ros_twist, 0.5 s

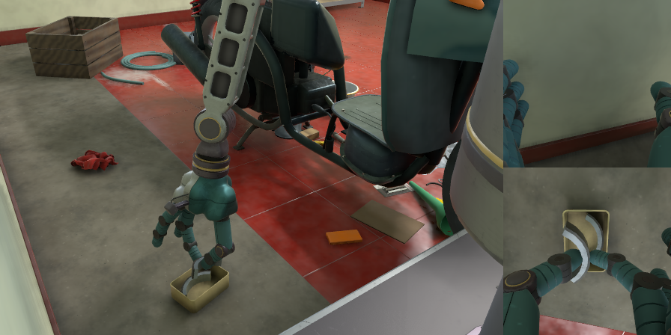R 193 -659 114, 17 3 -98, 27 -96 2, 8, tips 0 -21 231, 37 125 232, 0 15 234, -37 124 232. L 459 182 384, 95 -26 -19, -26 -97 3, 202, tips 0 120 232, 37 -117 234, 0 -117 234, -37 -117 234. Camera 540 91 853, -47 -72 -51, -84 55 0

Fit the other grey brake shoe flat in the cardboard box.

right_twist: {linear: {x: 0.004, y: 0.002, z: -0.008}, angular: {x: 0.01, y: -0.01, z: 0.01}}
right_gripper: {position: 0.000}
right_thumb: {thumb_x: 0.000, thumb_y: 0.000, thumb_z: 0.000}
right_index: {index_x: 0.000, index_y: 0.000, index_z: 0.000}
right_middle: {middle_x: 0.000, middle_y: 0.000, middle_z: 0.000}
right_ring: {ring_x: 0.000, ring_y: 0.000, ring_z: 0.000}
left_twist: {linear: {x: 0.001, y: 0.000, z: 0.000}, angular: {x: 0.00, y: 0.00, z: 0.00}}
left_gripper: {position: 0.202}
left_thumb: {thumb_x: 0.000, thumb_y: 0.000, thumb_z: 0.000}
left_index: {index_x: 0.000, index_y: 0.000, index_z: 0.000}
left_middle: {middle_x: 0.000, middle_y: 0.000, middle_z: 0.000}
left_ring: {ring_x: 0.000, ring_y: 0.000, ring_z: 0.000}
